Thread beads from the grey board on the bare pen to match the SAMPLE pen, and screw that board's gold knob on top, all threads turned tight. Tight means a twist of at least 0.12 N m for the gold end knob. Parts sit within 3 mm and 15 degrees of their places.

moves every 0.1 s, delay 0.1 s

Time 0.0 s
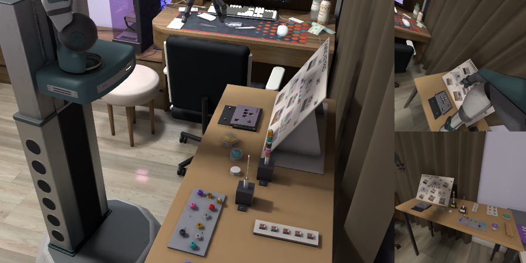C535 R504616569500600501598500519096t515488623i521606624m504606625e394536543

hold
Rm500498500
Ri498500500m500481499
Ri496500500m500456485
Ri495500500m501444462
Rm502457456
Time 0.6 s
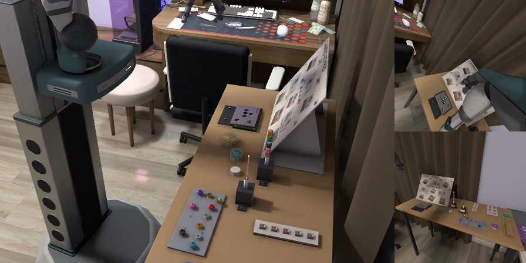C535 R504616569500600500598500519087t515488623i519605624m504574618e394536543

Ri498500500m502481467
Rm501495486
Rm501498493
Rt500501500i499499500m500500495
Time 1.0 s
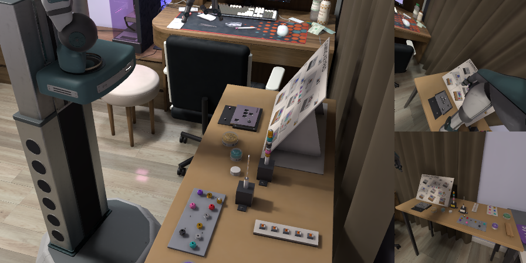C535 R504616569500600500598500519072t515488623i516605624m506544579e394536543

R505500495500502500500t500511501i499489501
R513501486500504500500t500514501
R522502477499506500500t500514499i500485496
R529502469499508499500t500512493i500487489
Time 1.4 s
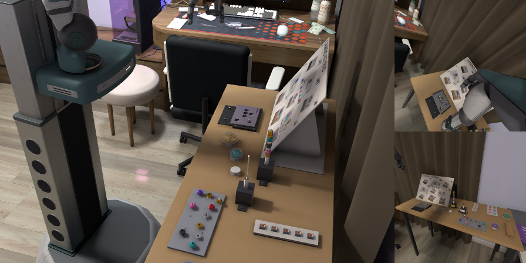C535 R508616565500600500599500514055t515499624i515595625m506544574e396535544

R531504463499509499500t500513486i501486483
R530505459498508499500t500511484i501489486
R527506457497507498500t501511488i501490493
R525508455497507498500t501512494i501490498
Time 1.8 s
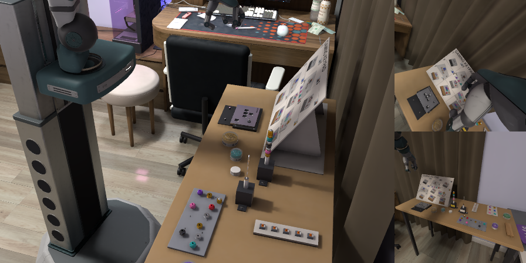C535 R522618550501600498600499502031t516515610i516577608m506544574e408534546

R521510453496506498500i501490500
R517511452495505498500t501509500i501495500
R513512451495504498500t501503500i500499500
R510514451494504498500t500500499i501496498m500500499
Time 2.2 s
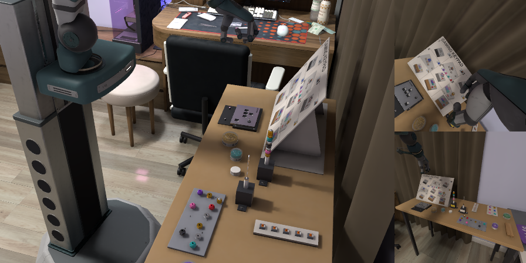C535 R531623530503600492600497494014t517526607i517567608m506544574e419535545

R507516451493503498500t500499500i500498500m500500501
R503517451493502498500t500502500m500500501
R499518452492502498500t500502500i500498500m500500501
R496519452492502499500t501509496i502490496m500500497
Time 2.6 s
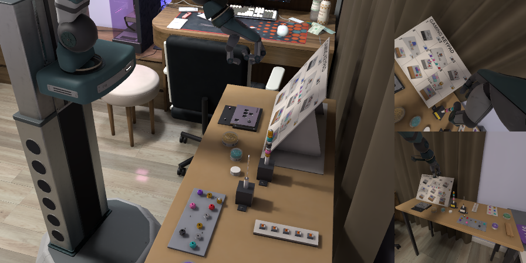C535 R534629510504598483599494490013t517527607i517565608m506544574e428536541

R493521453492501500500t500502499i500497499m500500499
R492521454491501500500t500500501i499502501m500500501
R489521455491501500500t500497502m500500502
R487522456491501500500
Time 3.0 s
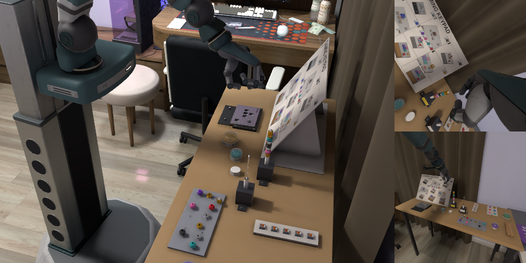C535 R531638490504596471599492489008t517530606i518563607m506544574e434538536

R486523457490500500500
R484524457490500501500i500501500
R482525459491501502500
R481525460491501502500
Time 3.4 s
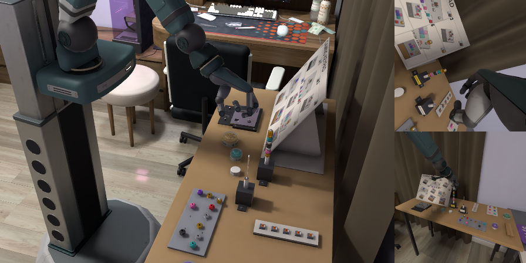C535 R525649471503591458599492489010t517529606i518565608m506544574e440541528

R480525461490500502500
R479526462490500502500
R479527463490500503500
R478528464491501503500
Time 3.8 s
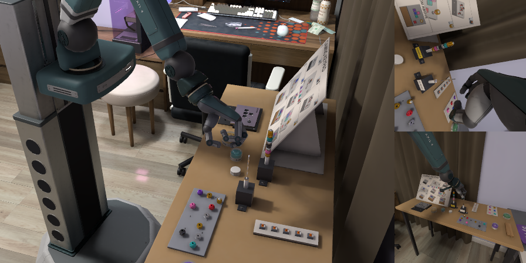C535 R517660454500584446599493490010t517529606i518565608m506544574e445546519

R477529466491501503500
R477530468491500504500
R478533470492500504500
R479536473493501504500
